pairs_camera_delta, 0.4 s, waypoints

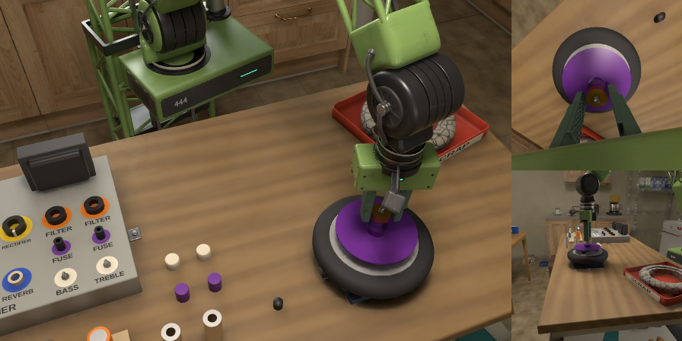R 195 72 826, 0 68 73, -100 2 -3, 38. Base. Camera 769, 0 -68 -73

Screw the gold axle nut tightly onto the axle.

position x=+0 y=+0 z=+0 rotation rx=+0.1 ry=-11.8 rz=-12.6 grip=-38 | base forward=+0 left=+0 turn_left=+0.0
